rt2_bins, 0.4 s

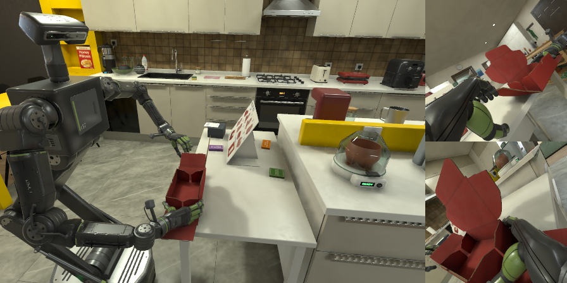R 476 -95 779, -8 97 -21, 100 9 3, 96, tips 15 -27 114, 21 122 113, 4 121 117, -12 121 112, -25 116 93. L 411 259 811, 49 -49 -72, -52 50 -70, 61, tips 15 -9 124, 21 -85 125, 4 -84 125, -12 -85 122, -28 -87 109. Base. Camera 630 -802 1394, -5 90 -43, 100 7 2

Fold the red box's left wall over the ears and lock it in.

0 128 128 128 128 128 128 0 128 128 128 128 128 128 128 128 128 128 128 128 128 128 128 146 134 130 132 132 70 93 128 128 128 128 128 128 128 128 128 128 128 128 128 128 128 128 128 128
